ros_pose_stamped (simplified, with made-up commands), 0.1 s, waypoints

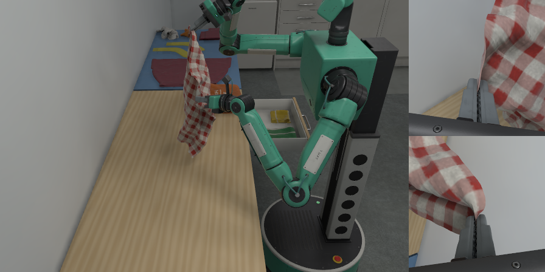R 630 -52 1429, 81 10 -58, 48 48 74, 2. L 610 134 1203, 78 -59 -18, -62 -71 -33, 2. Base. Camera 548 1412 1896, 3 -82 -57, -100 -2 -3
right_pose: {position: {x: 0.6302, y: -0.0523, z: 1.4285}, orientation: {x: 0.433, y: 0.777, z: 0.269, w: 0.369}}
right_gripper: {position: 0.0022}
left_pose: {position: {x: 0.6096, y: 0.1344, z: 1.2027}, orientation: {x: 0.677, y: -0.367, z: 0.631, w: 0.095}}
left_gripper: {position: 0.0021}
base: {forward: 0.0000, left: 0.0000, turn_left: 0.000}

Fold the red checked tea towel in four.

right_pose: {position: {x: 0.6198, y: -0.0574, z: 1.4195}, orientation: {x: 0.432, y: 0.777, z: 0.263, w: 0.375}}
right_gripper: {position: 0.0000}
left_pose: {position: {x: 0.6003, y: 0.1465, z: 1.2122}, orientation: {x: 0.673, y: -0.412, z: 0.612, w: 0.048}}
left_gripper: {position: 0.0026}
base: {forward: 0.0001, left: 0.0000, turn_left: 0.000}
